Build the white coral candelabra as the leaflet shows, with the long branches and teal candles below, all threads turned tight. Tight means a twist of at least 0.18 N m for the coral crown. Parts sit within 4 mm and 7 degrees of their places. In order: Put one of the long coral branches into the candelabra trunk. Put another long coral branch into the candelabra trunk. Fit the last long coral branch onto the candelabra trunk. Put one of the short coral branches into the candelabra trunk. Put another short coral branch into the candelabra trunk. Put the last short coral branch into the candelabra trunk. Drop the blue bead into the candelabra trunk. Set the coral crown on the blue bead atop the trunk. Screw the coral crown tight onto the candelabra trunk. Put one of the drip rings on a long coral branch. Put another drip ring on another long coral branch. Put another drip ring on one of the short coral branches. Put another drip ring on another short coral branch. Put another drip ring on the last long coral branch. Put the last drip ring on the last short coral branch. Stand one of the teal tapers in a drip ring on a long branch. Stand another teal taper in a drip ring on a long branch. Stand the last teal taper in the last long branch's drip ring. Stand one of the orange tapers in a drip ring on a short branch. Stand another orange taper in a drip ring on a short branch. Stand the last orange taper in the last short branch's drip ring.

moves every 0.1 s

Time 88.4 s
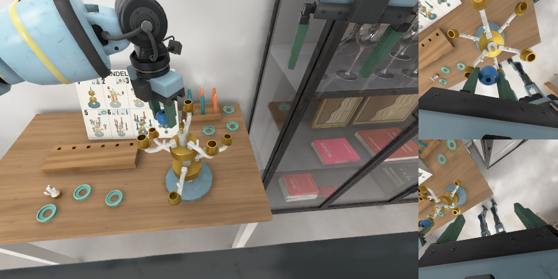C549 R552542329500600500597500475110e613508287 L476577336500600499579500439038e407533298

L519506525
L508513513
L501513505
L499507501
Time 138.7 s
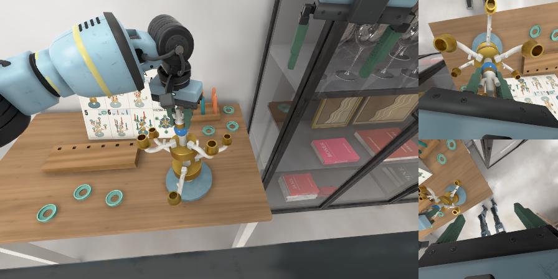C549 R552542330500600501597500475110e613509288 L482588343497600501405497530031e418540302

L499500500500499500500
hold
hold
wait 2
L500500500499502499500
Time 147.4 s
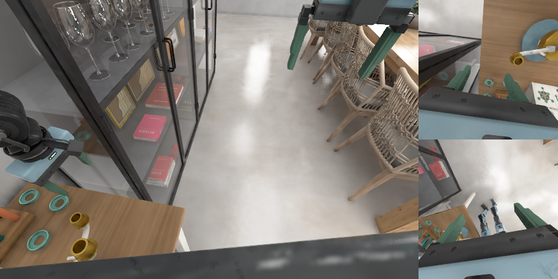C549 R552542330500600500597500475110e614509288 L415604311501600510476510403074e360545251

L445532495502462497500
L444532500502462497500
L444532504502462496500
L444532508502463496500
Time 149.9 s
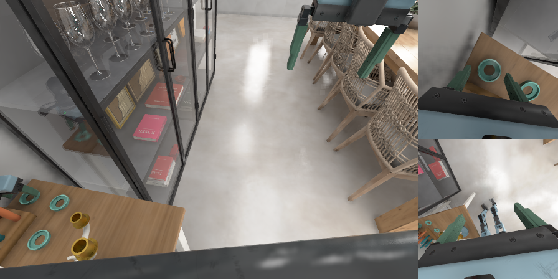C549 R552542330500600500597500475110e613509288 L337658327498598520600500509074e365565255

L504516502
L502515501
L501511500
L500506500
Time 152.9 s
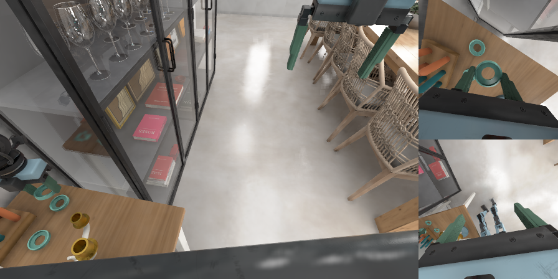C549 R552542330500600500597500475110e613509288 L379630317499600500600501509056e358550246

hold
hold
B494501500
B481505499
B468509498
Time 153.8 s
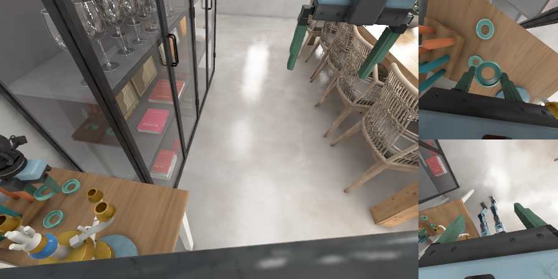C548 R552541330500600501597500475110e614509290 L379630317500600501600500509056e359551248

hold
hold
hold
hold
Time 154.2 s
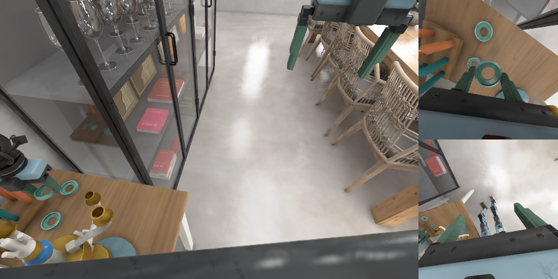C549 R552542330500600500597500475110e614509288 L379630317499600500600500509056e358550246

hold
hold
hold
hold
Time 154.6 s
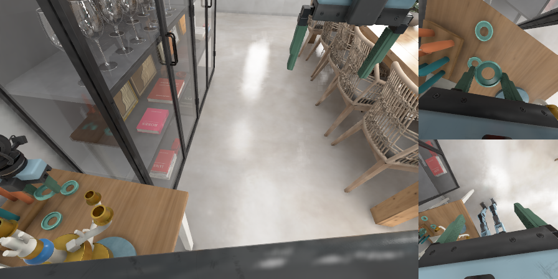C549 R552542330500600500597500475110e613509288 L379630316499600500600501509056e358550246

L508493498501500500500
L517486497503500500500
L527478495504500500500
L536472493505500500500
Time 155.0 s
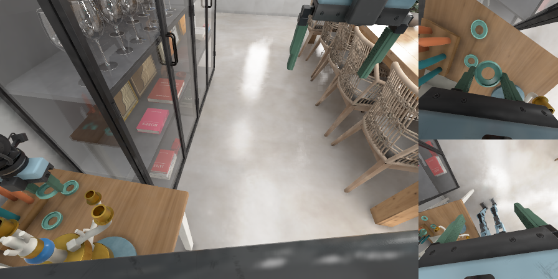C549 R552542330500600500597500475110e614509288 L386625315499600504600500509056e358549244

L545469492506500500500
L549469491507500501500
L552474490507500501500
L552480491506500500500
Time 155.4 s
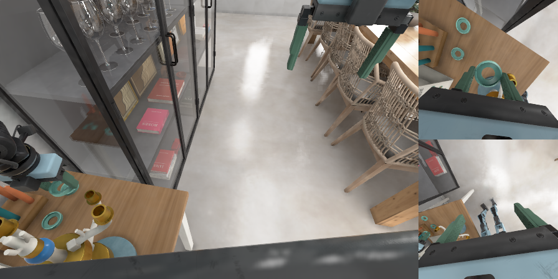C549 R552542330500600500597500475110e613509288 L406612311498599515600501509056e358547244

L543492492504500499500e506498518
L532502494503500500500
L518510496502500500500
L508513498
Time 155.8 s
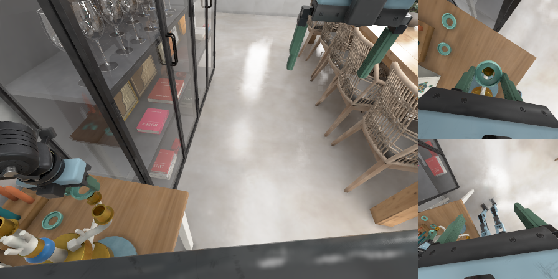C549 R552542330500600500597500475110e613509288 L420612308498598520600500510056e360548251

L501509500
hold
hold
hold
hold
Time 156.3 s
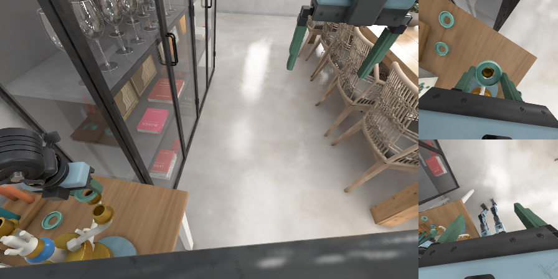C549 R552542330500600500597500475110e613509288 L421614308498598520600500510056e360549252

L500502499
L500504499
L500505498
L500505499
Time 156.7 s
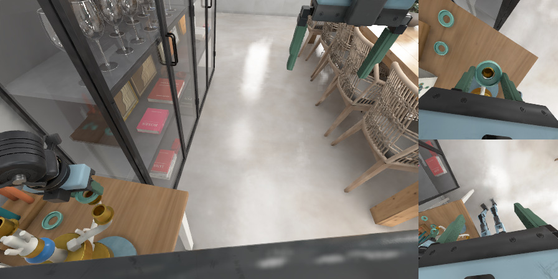C549 R552542330500600500597500475110e613509288 L421616308498598520600500510056e360549251

L500504500
L500503500
L500503500
L500504500
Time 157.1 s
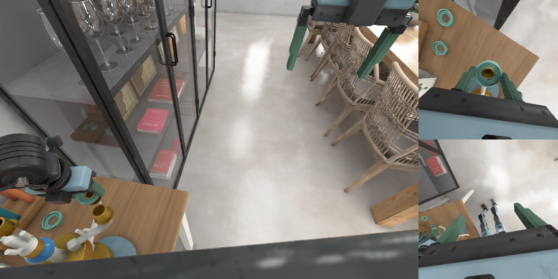C549 R552542330500600500597500475110e613509288 L421617308498598520600500510056e360550251

L500504500
L500504500
L500504500
L500505499
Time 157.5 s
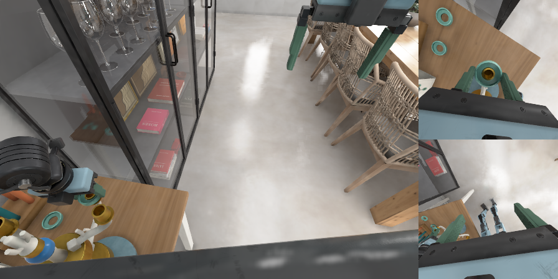C549 R552542330500600500597500475110e613509288 L421619308498598520600500510056e360551252

L500506499
L500506499
L500506500
L500505500
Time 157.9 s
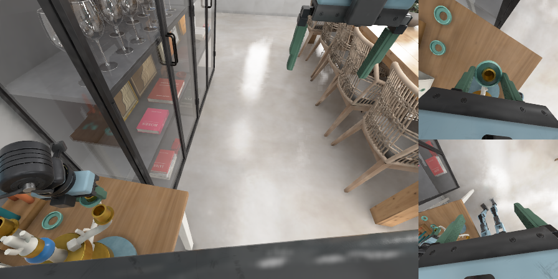C549 R552542330500600500597500475110e613509288 L421622308498598520600500510056e360552252

L500505500
L500505500
L500504500
L500503499
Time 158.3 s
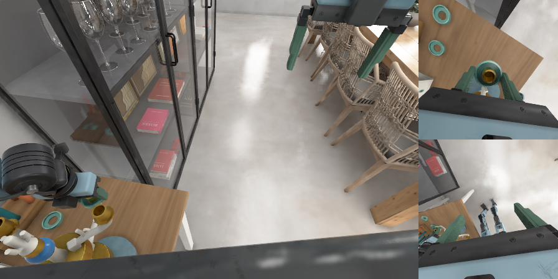C549 R552542330500600501597500475110e613509288 L421623308498598520600500510056e361552252

L500503499
L500500500
hold
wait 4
L500500500500500500518
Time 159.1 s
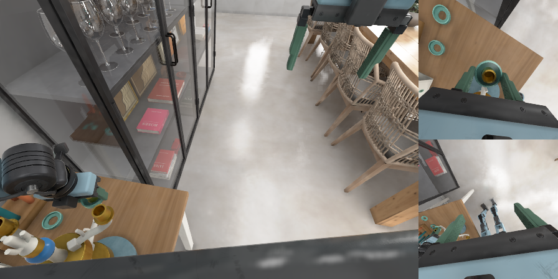C549 R552542330500600500597500475110e613509288 L421623308498598520600500510056e361552252

hold
hold
hold
L500498499
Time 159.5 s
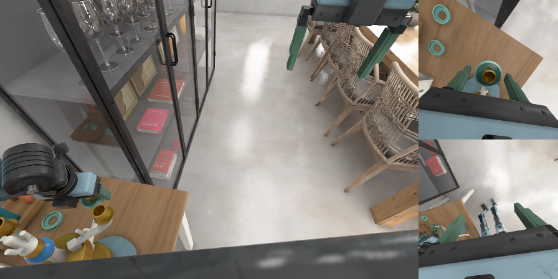C549 R552542330500600500597500475110e613509288 L421623308498598520600500510074e361552252

L500490499
L499481501
L497471502
L490470506
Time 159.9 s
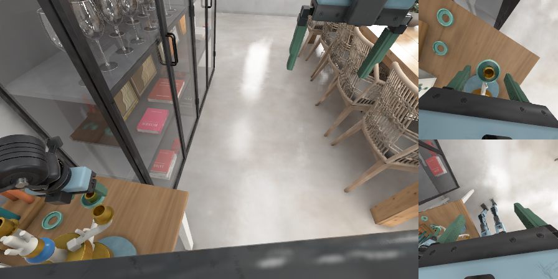C549 R552542330500600500597500475110e613509288 L420616308498598520600500510074e360550251

L472484514498500500500
L455502523496500500500
L447516527495500499500
L447526526495500499500
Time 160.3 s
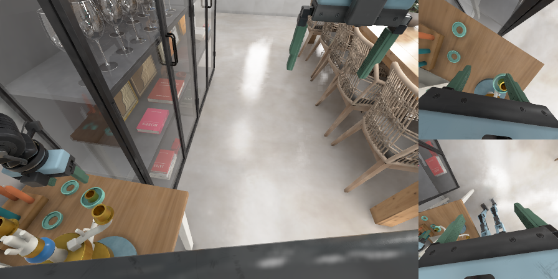C549 R552542330500600500597500475110e614509288 L404614317499599515600500509074e358548247

L450533524495500500500e503505508
L454538522495500500500
L457543521496500500500
L459547519496500500500
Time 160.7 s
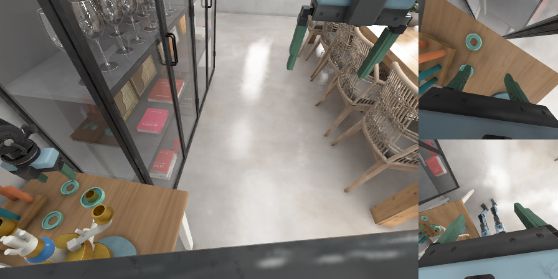C549 R552542330500600501597500475110e613509288 L384630327500600507600499510074e361552252

L461547519496500501500
L465546518496501501500
L473540513497501500500
L481533509498500500500
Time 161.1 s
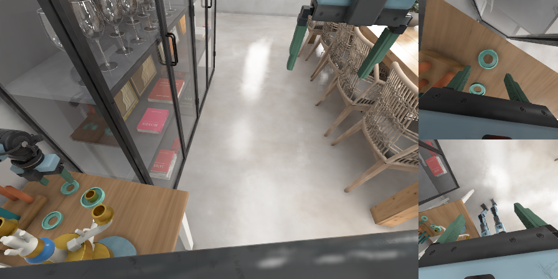C549 R552542330500600501597500475110e614509288 L369649334501600501600499509074e368561263

L490524505
L497517502
L500509501
hold
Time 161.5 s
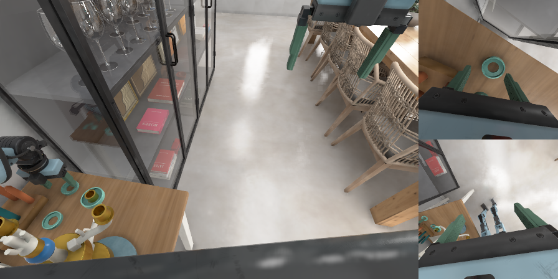C549 R552542330500600501597500475110e614509288 L367657335500600500600500509074e372566267

hold
L500500500
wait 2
L504508501
L509516502500500501500
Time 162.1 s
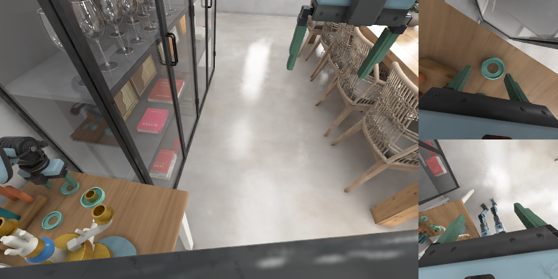C549 R552542330500600501597500475110e613509288 L367658336500600501600500509074e372567267

L508519501
L504515501
L501509500
hold
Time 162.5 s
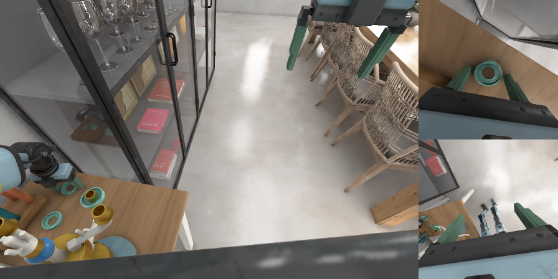C549 R552542330500600500597500475110e614509288 L370664336499600500600501509074e375570269

hold
hold
L500500500500500500476
hold
hold
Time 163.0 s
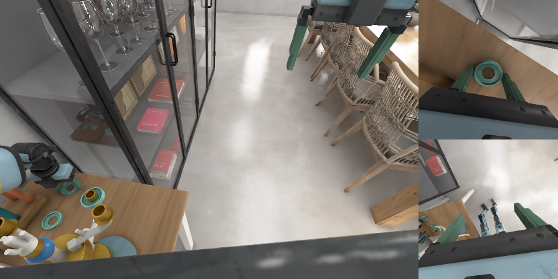C549 R552542330500600500597500475110e613509288 L370664336499600500600501509057e375570269

hold
hold
hold
L500495500
L500486500
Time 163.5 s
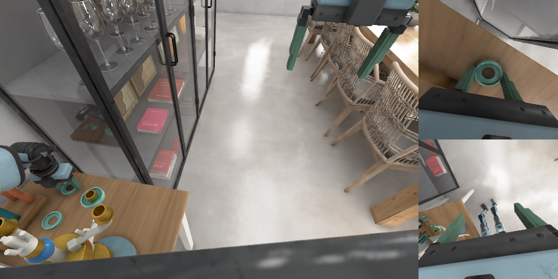C549 R552542330500600500597500475110e614509288 L370663336499600500600501509056e375570269

L500473500
L500461500e487476493
L500451501499500499500e486472491
L501444501
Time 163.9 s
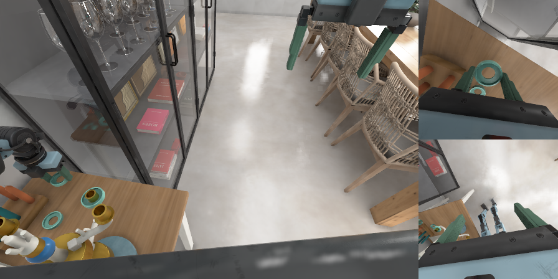C549 R552542330500600500597500475110e613509288 L369645336500600500600500509056e369561265

L501443500
L500440501
L500442501
L500444501
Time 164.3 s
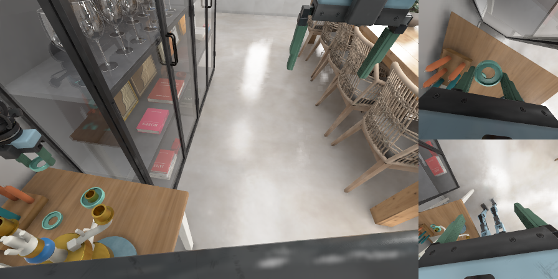C549 R552542330500600500597500475110e613509288 L369620336500600500600500509056e364551261

L501451501
L500462500
L500473500
L500481500
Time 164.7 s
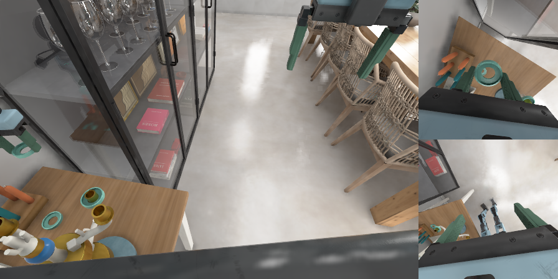C549 R552542330500600500597500475110e613509288 L369604336500600500600500509056e363545259

L500488501
L500494501500500499500
hold
hold
hold
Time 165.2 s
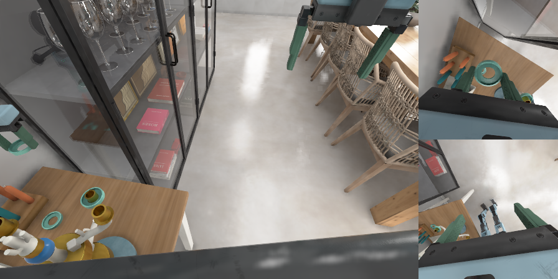C549 R552542330500600500597500475110e613509288 L370602336500600500600500509056e363545259

B500498504
B500495511
B500492519
B501489527
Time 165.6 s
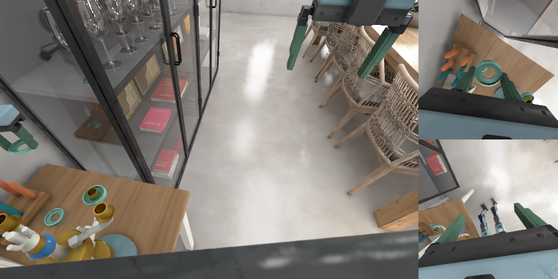C549 R552542330500600500597500475110e614509288 L370602336501600500600499509056e363545259

B501486535
B502482542
B502479548
B502477555
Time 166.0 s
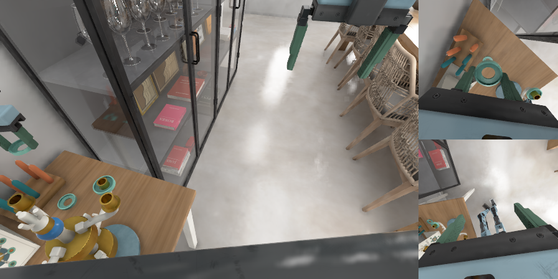C549 R552542330500600500597500475110e614509288 L370602336501600500600499509056e364545259

B502475561
B503472566
B503470571
B503469575
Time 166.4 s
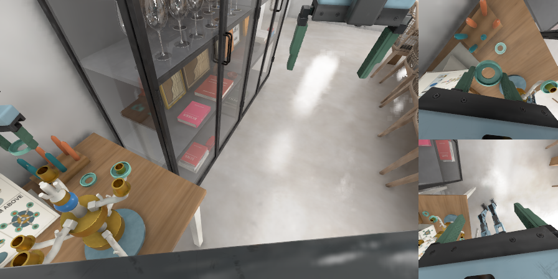C549 R552542330500600500597500475110e614509288 L370602336501600500600499509056e363545259

B504467579
B504466581
B504466583
B504465584
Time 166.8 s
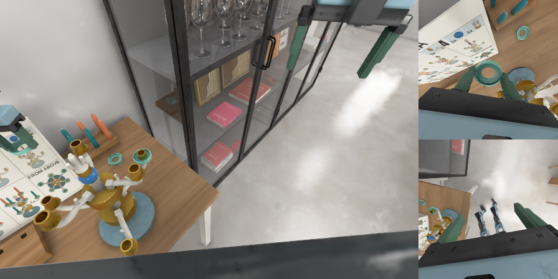C549 R552542330500600500597500475110e613509288 L369602336501600500600500509056e363545259

B504465584
B504465584
B504465583
B504466581
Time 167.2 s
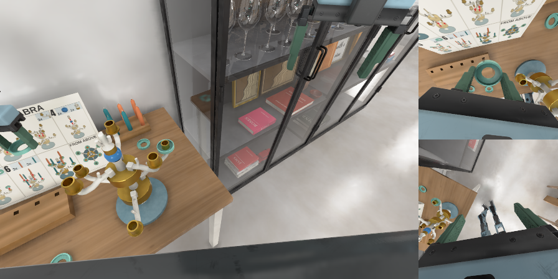C549 R552542330500600500597500475110e613509288 L369602336501600500600499509056e363545259

B504468577
B504469574
B503471570
B503473566
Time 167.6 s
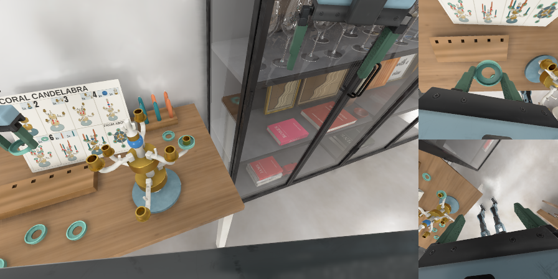C549 R552542330500600500597500475110e613509288 L369602336501600500600500509056e363545259

B502475561
B502477555
B501479548
B501483541
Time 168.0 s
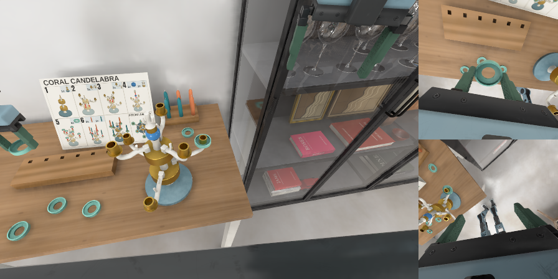C549 R552542330500600500597500475110e613509288 L369602336501600500600499509056e363545259

B501486534
B501489526
L499501500 B501492518
B500496511
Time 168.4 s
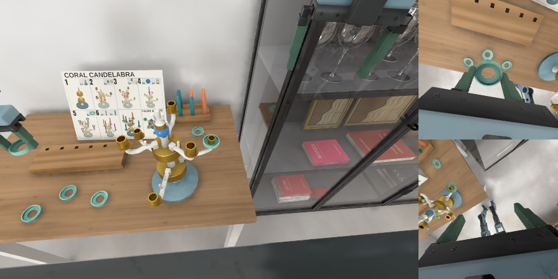C549 R552542330500600500597500475110e613509288 L369602336501600500600500509056e363545259

hold
hold
hold
hold
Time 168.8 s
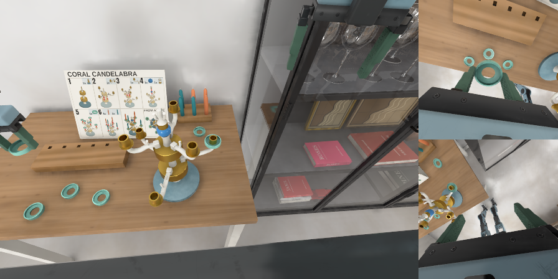C549 R552542330500600501597500475110e614509288 L370602336501600500600499509056e363545259

hold
hold
hold
L509501504
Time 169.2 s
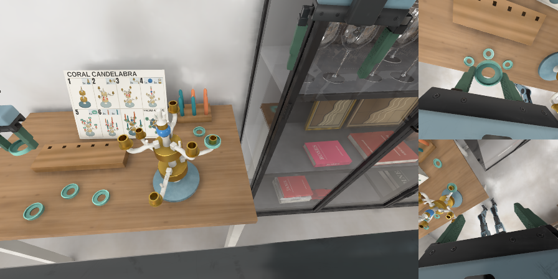C549 R552542330500600500597500475110e614509288 L369602336500600500600500509056e363545259

L521502509
L535503515
L544504520
L551505524500501500500
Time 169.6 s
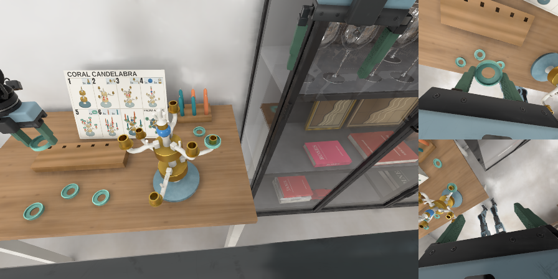C549 R552542330500600500597500475110e614509288 L383603342500600500600500509056e367546266

L555505525
L557505525
L558506525
L558506525e534501533
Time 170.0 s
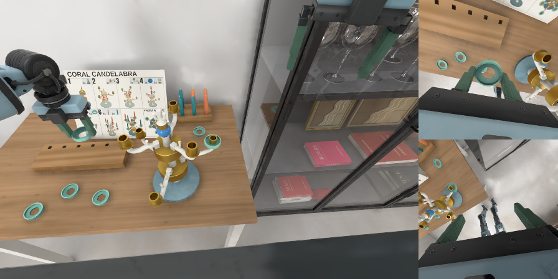C549 R552542330500600500597500475110e614509288 L407606352500600499600500508056e379548280

L557505526501501500500
L556504525
L553506523
L542510519
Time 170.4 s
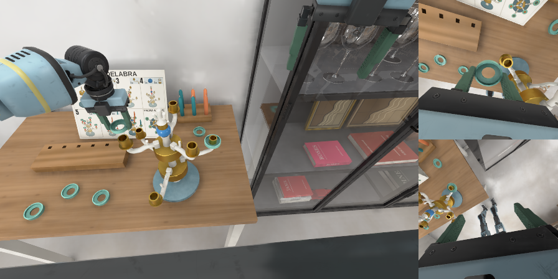C549 R552542330500600500597500475110e613509288 L431608363500600500600500507056e396549293

L529514513
L515516507
L505514503
L500508500
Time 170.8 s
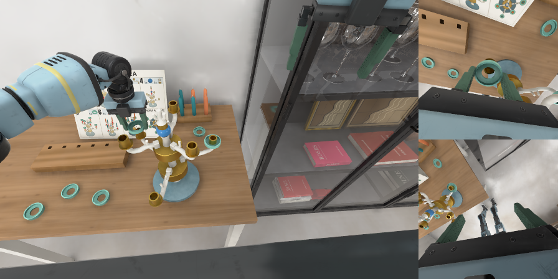C549 R552542330500600500597500475110e613509288 L439614366500600500600500507056e405552297

hold
L500500500
hold
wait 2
L501502501
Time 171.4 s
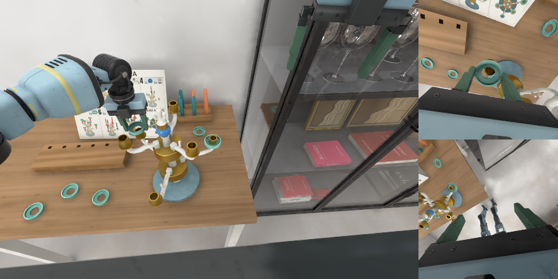C549 R552542330500600500597500475110e614509288 L439615366500600500600500507056e405552297

L502504502
L502505502
L501504501
L500503500
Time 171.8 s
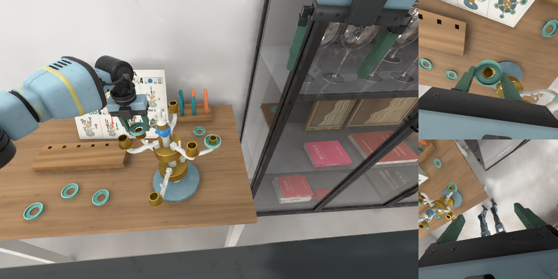C549 R552542330500600500597500475110e613509288 L440617367500600500600500507056e406553298

L500503499
L500503500
L500504500
L500504500
